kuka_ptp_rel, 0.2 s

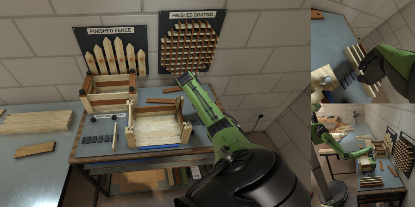R joints 24 40 71 -103 71, 437 -561 986, -22 6 -97, -9 -99 -4, 14, tips 15 32 125, 24 61 125, 6 62 125, -10 40 66. Torso joints 848. Base. Head -35 47. Camera 116 -46 1603, 56 -39 -73, -58 -82 0

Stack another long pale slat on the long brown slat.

PTP_REL {A1 -0.99, A2 0.48, A3 -4.06, A4 0.39, A5 6.26}
